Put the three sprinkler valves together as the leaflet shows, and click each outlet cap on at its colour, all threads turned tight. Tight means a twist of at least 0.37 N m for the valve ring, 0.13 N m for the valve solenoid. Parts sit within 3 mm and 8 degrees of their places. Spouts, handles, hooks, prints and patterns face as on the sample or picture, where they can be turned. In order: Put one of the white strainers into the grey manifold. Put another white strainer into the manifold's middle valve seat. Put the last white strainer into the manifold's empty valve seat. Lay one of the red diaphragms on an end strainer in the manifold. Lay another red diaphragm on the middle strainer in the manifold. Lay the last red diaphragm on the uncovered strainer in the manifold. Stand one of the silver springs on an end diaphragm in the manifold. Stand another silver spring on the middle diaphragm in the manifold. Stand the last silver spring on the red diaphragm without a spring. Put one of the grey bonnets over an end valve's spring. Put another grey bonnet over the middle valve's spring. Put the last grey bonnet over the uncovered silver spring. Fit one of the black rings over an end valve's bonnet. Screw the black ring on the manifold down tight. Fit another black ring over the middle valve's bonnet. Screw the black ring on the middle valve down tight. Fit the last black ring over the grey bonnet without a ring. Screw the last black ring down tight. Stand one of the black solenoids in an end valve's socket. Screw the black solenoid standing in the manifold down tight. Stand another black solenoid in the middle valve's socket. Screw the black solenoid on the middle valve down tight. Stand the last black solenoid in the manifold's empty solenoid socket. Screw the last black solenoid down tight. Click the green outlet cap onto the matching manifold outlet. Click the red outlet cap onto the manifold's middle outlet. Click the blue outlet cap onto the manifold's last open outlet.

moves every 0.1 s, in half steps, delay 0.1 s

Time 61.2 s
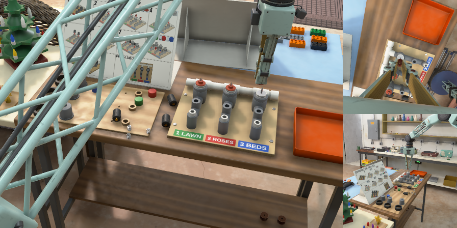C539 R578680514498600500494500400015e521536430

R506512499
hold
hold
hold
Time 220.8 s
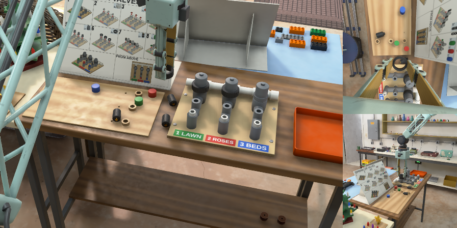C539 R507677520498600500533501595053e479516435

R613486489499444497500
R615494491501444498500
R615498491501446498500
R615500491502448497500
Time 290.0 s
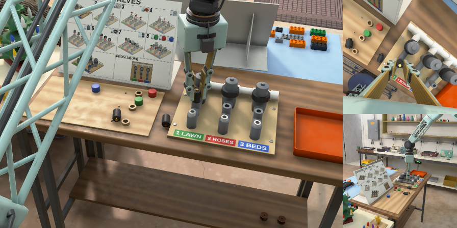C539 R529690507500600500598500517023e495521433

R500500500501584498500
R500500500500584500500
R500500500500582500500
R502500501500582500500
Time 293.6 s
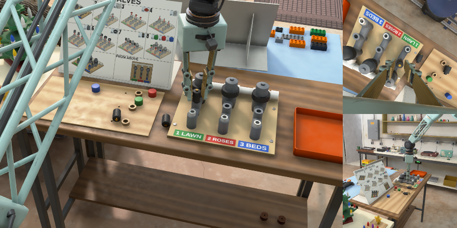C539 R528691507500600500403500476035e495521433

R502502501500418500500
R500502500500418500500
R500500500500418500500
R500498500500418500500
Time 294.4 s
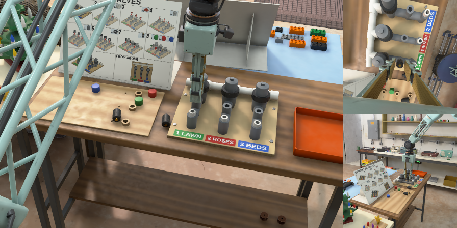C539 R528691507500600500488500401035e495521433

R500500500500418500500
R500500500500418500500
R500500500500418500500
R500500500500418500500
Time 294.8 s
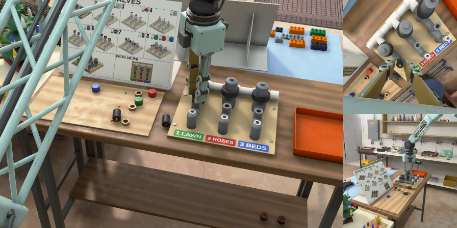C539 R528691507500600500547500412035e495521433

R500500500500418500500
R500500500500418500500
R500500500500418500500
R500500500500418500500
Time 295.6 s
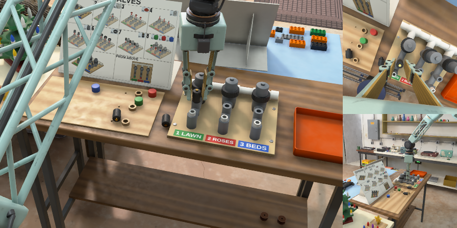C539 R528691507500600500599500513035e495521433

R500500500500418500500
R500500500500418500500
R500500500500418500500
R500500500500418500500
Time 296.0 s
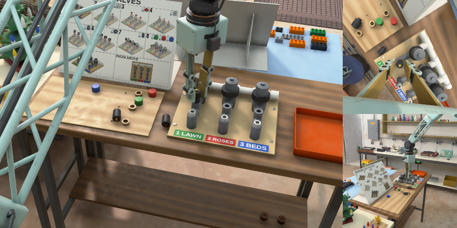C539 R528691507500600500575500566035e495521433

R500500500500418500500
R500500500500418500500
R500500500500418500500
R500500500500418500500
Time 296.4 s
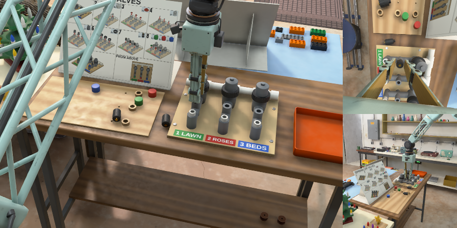C539 R528691507500600500524500597035e495521433

R500500500500418500500
R500500500500418500500
R500500500502418501500
R500500500502418501500
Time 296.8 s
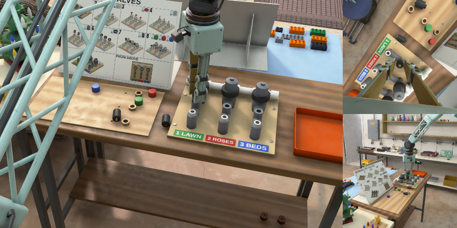C539 R528691507500600500465500593035e495521433

R500500500500428500500
R500500500500442500500
R500500500500466500500
hold
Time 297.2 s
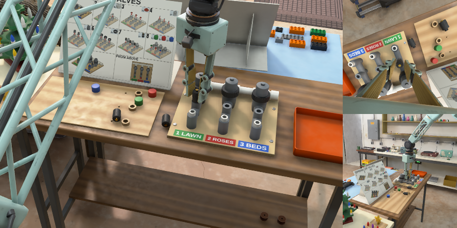C539 R528691507500600500422500563035e495521433

hold
R500500500500500500484
hold
hold
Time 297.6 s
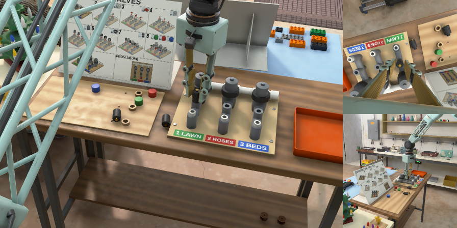C539 R528691507500600500419500558035e495521433

hold
hold
hold
R500500500500502500494
R500500500500524500500
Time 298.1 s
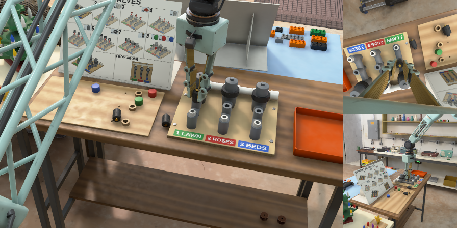C539 R529691507500600500419500558023e495521433

R500500500500554500500
R500500500500574500500
R500500500500580500500
R500500500500580500500
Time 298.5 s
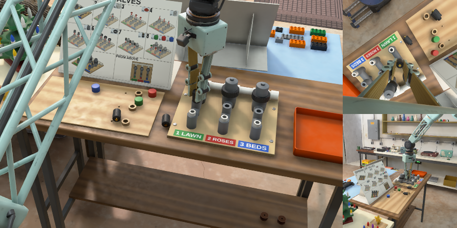C539 R528691507500600500448500586023e495521433

R500500500500582500500
R500500500500584500500
R500500500500584500500
R500500500500582500500
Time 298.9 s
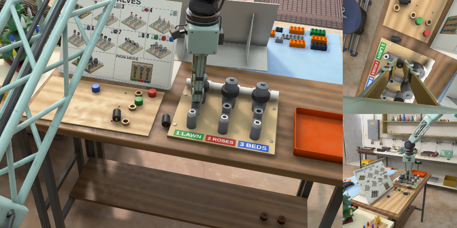C539 R528691507500600500506500600023e495521433

R500500500500582500500
R500500500500584500500
R500500500500584500500
R500500500500582500500
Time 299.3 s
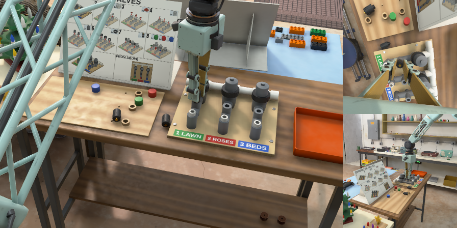C539 R528691507500600500562500579023e495521433

R500500500500582500500
R500500500500582500500
R500500500500584500500
R500500500500584500500
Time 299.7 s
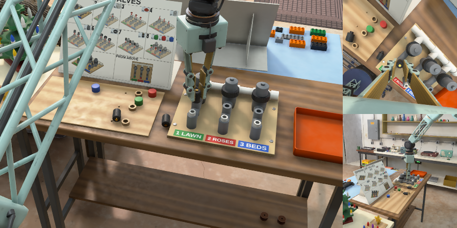C539 R528691507500600500596500530023e495521433

R500500500500582500500
R500500500500582500500
R500500500500584500500
R500500500500584500500
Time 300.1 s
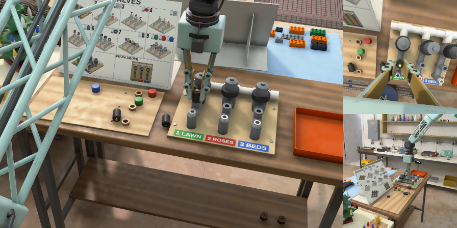C539 R529691507500600500595500470023e495521433

R500500500500582500500
R500500500500582500500
R500500500500584500500
R500500500500584500500
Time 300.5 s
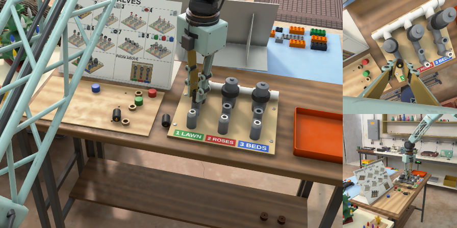C539 R529691507500600500561500421023e495521433

R500500500500582500500
R500500500500582500500
R500500500500582500500
R500500500500584500500
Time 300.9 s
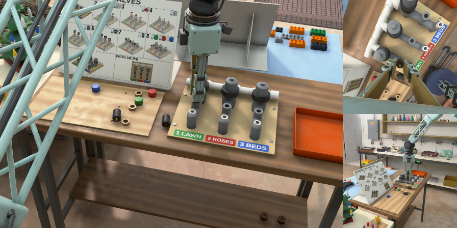C539 R529691507500600500504500400023e495521433

R500500500500584500500
R500500500500584500500
R500500500500582500500
R500500500500584500500
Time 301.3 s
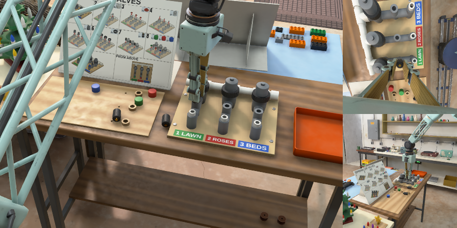C539 R529691507500600500447500415024e495521433

R500500500500586500500
R500500500500580500500
R500500500500572500500
R500500500501564498500
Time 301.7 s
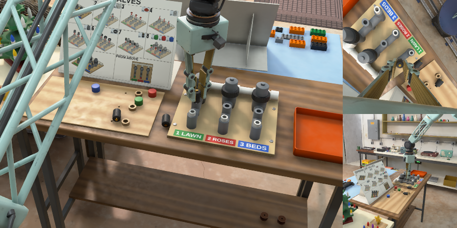C539 R529691507500600500409500458024e495521433

R500500500501560498500
R500500500500558500500
R500500500499558502500
R500500500500550500500
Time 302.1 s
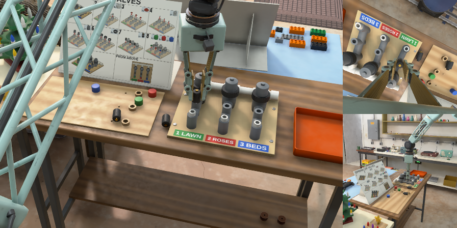C539 R529691507500600500400500499024e495521433

R500500500500530500500
hold
hold
R500500500500500500511
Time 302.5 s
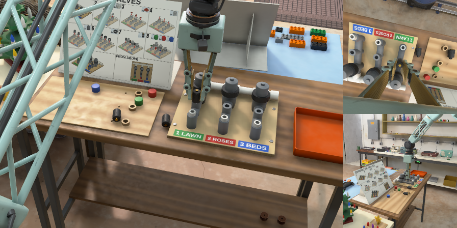C539 R529691507500600500401500517023e495521433

hold
hold
hold
hold
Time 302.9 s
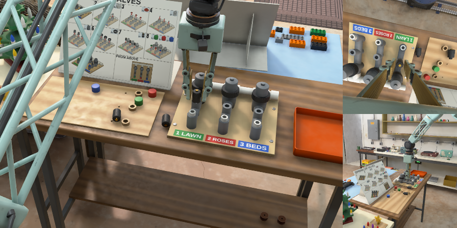C539 R529691507500600500401500517035e495521433

hold
R500500500500476500500
R500500500500450500500
R500500500500430500500
R500500500500420500500
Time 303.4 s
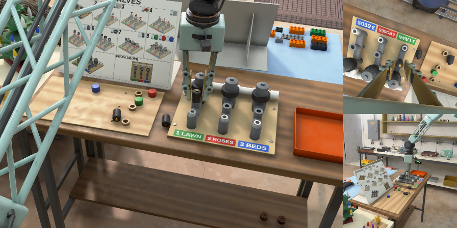C539 R529691507500600500400500500035e495521433

R500500500500416500500
R500500500500416500500
R500500500500416500500
R500500500500418500500
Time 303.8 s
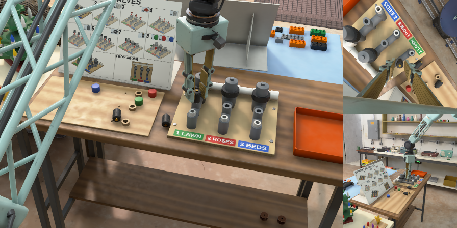C539 R529691507500600500418500443035e495521433

R500500500500428500500
R500500500500444500500
R500500500500466500500
hold
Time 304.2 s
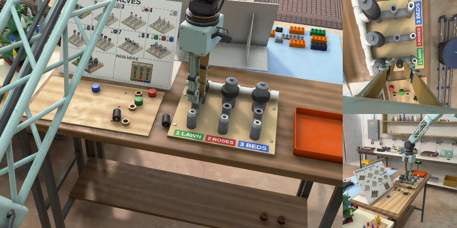C539 R529691507500600500457500410035e495521433

hold
R500500500500502500482
hold
hold
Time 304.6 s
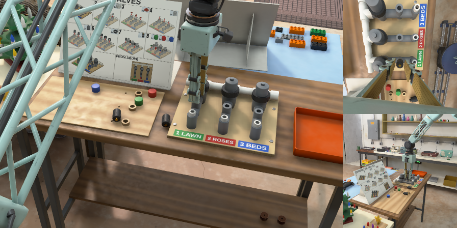C539 R529691507500600500462500407035e495521433

hold
hold
hold
R500500500500500500492
R500500500500506500500
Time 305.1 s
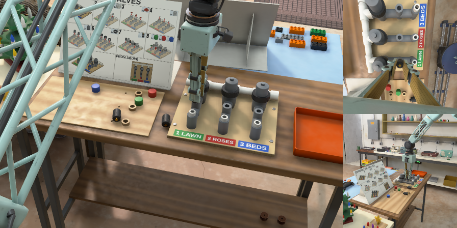C539 R529691507500600500462500408023e495521433

R500500500500514500500
R500500500500530500500
R500500500500548500500
R500500500500558500500
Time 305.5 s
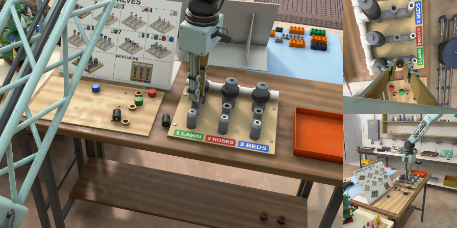C539 R528691507500600500450500414023e495521433

R501500498500560500500
R501500498500558500500
R500500500500558500500
R500500500500544500500
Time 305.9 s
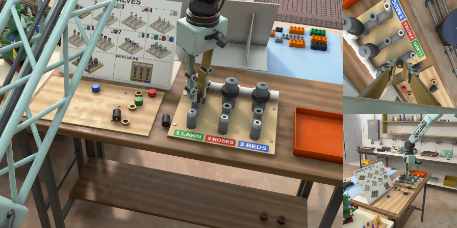C539 R529691507500600500419500441023e495521433

hold
hold
R500500500500502500511
hold
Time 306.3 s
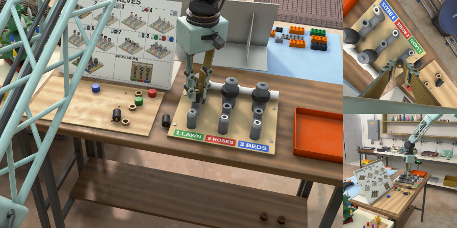C539 R529691507500600500412500453023e495521433

hold
hold
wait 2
R500490500500500500505
R500478500
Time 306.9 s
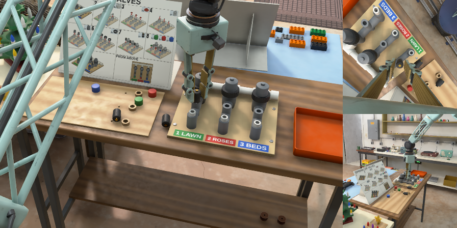C539 R529691507500600500411500454034e495521433

R499456502500496500500
R494442501500488500500
R477446499500464500500
R455462499500440500500
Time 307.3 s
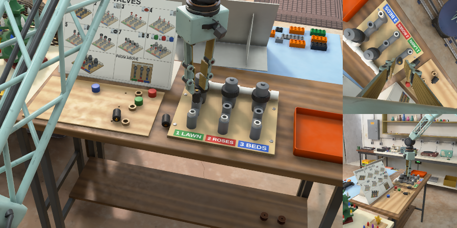C539 R528681507500600500415500448034e494516430

R436486498498424499500
R429502498497414501500
R429512498499410502500
R430516496499410502500
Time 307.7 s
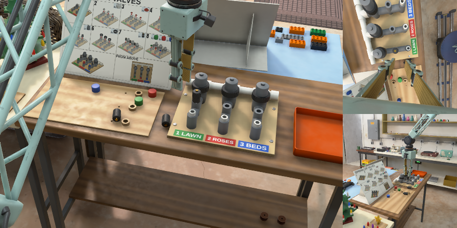C539 R515679507501600500457501410039e486511428

R433514496499412502500
R435516497499412502500
R436518498499410502500
R436518498499410502500
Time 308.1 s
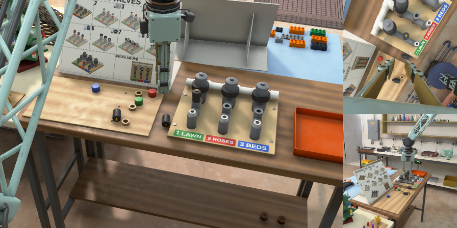C539 R501682506501600500520500402039e478510430

R433518499499410502500
R435516497499410502500
R432518497499410502500
R432520497501410503500
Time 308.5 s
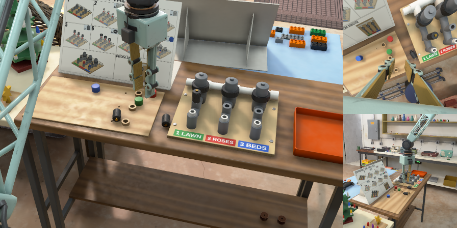C539 R487686506501600500576499435039e470510433

R432522497501414503500
R433524496502422501500
R442528497500438500500
R454528500499456502500
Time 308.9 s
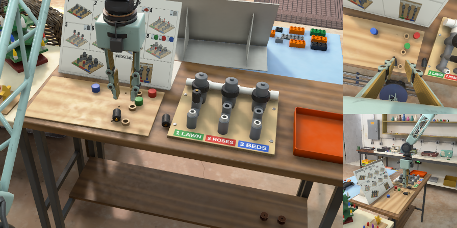C539 R473691505501600500599499490039e462511435

R473524501499478502500
R486520500501492503500
R494512498
hold
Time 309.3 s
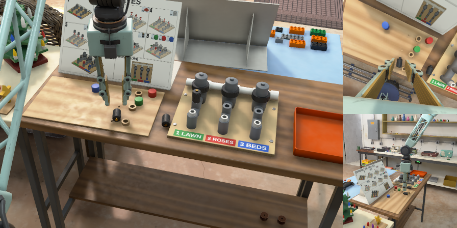C539 R467696505500600500600500505039e458514438

hold
hold
R500510500
R501520498
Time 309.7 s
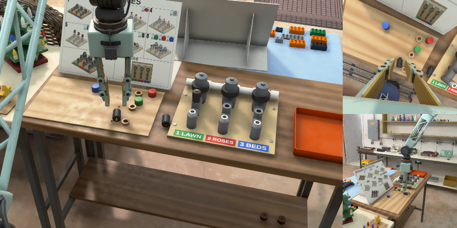C539 R467696505500600500600500505039e458514438

R500534500
R500540500
R500540500
R500534500
